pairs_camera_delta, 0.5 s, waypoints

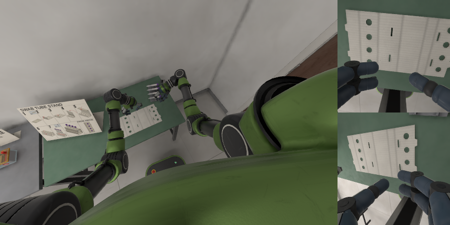R -75 -97 887, -45 58 68, 78 -12 62, 13, tips 0 -16 145, 12 14 147, -12 14 147. L -259 -7 864, -6 47 88, 90 -36 26, 40, tips 0 29 129, 12 -28 130, -12 -28 130. Base. Camera 938, 0 -45 -89

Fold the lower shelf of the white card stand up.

R: position x=+0 y=+45 z=+90 rotation rx=+0.0 ry=+0.1 rz=+0.0 thumb thumb_x=+0 thumb_y=+0 thumb_z=+0 index index_x=+0 index_y=+0 index_z=+0 middle middle_x=+0 middle_y=+0 middle_z=+0 | L: position x=+0 y=+45 z=+90 grip=+1 thumb thumb_x=+0 thumb_y=+0 thumb_z=+0 index index_x=+0 index_y=+0 index_z=+1 middle middle_x=+0 middle_y=+0 middle_z=+1 | base forward=+0 left=+0 turn_left=+0.0
